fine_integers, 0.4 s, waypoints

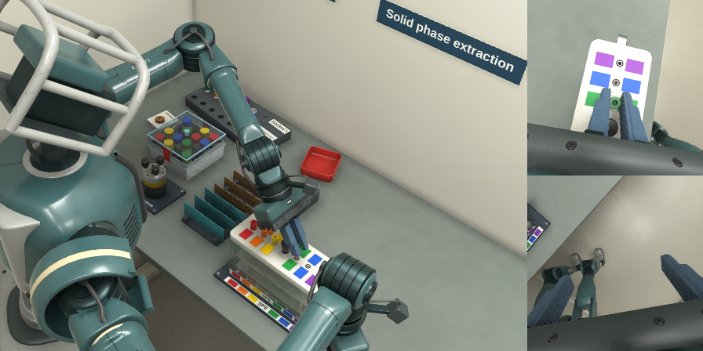R 381 -380 276, 0 0 -100, 0 -100 0, 110. L 456 -68 182, 27 -47 -84, -87 -50 0, 13. Base. Camera 59 -855 1188, 27 68 -68, 95 -32 6
38126,-38044,27642,31378,-4,31,11000,45558,-6832,18164,23978,-13844,7107,1291,0,0,0

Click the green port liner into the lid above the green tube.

38148,-38042,27657,31420,-4,4,11000,45551,-6813,15794,23895,-13743,7122,0,-12,-79,-2
